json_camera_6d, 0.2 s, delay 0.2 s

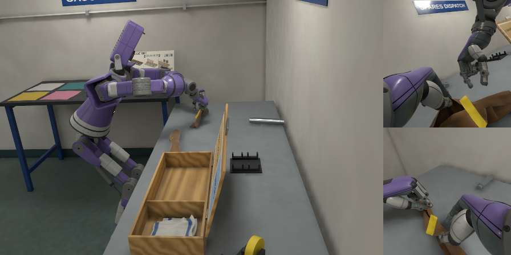R 42 -112 2117, -20 65 73, 97 4 24, 13, tips 15 27 124, 15 67 126, 6 44 74, -10 40 66. L 68 -142 2194, 39 91 -12, -73 39 57, 0, tips 13 -41 125, 17 -52 126, 6 -45 63, -10 -43 56. Base. Camera 1628, -6 -93 -37
{"right": {"position": [0.042, -0.112, 2.117], "rotation": [-0.126, -0.757, 0.641, 0.971, 0.038, 0.236], "gripper": 0.013, "thumb": [0.015, 0.027, 0.124], "index": [0.015, 0.067, 0.126], "middle": [0.006, 0.044, 0.074], "ring": [-0.010, 0.040, 0.066]}, "left": {"position": [0.068, -0.142, 2.194], "rotation": [-0.564, 0.138, -0.814, -0.725, 0.388, 0.569], "gripper": 0.000, "thumb": [0.013, -0.041, 0.125], "index": [0.017, -0.052, 0.126], "middle": [0.006, -0.045, 0.063], "ring": [-0.010, -0.043, 0.056]}, "base": [0.000, 0.000, 0.000]}

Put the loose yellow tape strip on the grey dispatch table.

{"right": {"position": [0.052, -0.117, 2.124], "rotation": [-0.116, -0.760, 0.639, 0.963, 0.071, 0.259], "gripper": 0.003, "thumb": [0.015, 0.032, 0.124], "index": [0.016, 0.062, 0.125], "middle": [0.006, 0.044, 0.074], "ring": [-0.010, 0.040, 0.067]}, "left": {"position": [0.069, -0.142, 2.194], "rotation": [-0.564, 0.138, -0.814, -0.726, 0.388, 0.568], "gripper": 0.000, "thumb": [0.019, -0.075, 0.108], "index": [0.023, -0.018, 0.107], "middle": [0.006, -0.045, 0.062], "ring": [-0.010, -0.043, 0.056]}, "base": [0.000, 0.000, 0.000]}
